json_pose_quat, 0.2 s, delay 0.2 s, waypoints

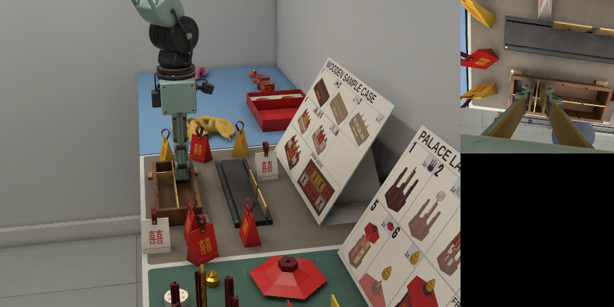R 702 516 47, 0 0 -100, 0 -100 0, 16. Camera 644 -803 651, 12 91 -40, 99 -15 -3
{"arm": {"position": [0.702, 0.516, 0.047], "rotation": [0.002, -1.000, 0.002, 0.002], "gripper": 0.016}}

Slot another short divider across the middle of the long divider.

{"arm": {"position": [0.707, 0.515, 0.076], "rotation": [0.002, -0.999, -0.049, 0.001]}}
